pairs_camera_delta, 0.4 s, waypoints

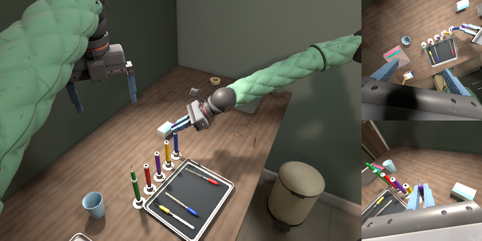R -22 28 876, -84 48 24, -14 -62 77, 11. L -169 -43 538, 2 77 63, 95 -21 23, 110. Camera 731, -2 -77 -63

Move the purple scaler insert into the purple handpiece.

R: position x=-3 y=-84 z=-74 rotation rx=+0.4 ry=+0.1 rz=+0.7 grip=-11 | L: position x=+0 y=+0 z=+0 rotation rx=+0.1 ry=-0.1 rz=+0.0
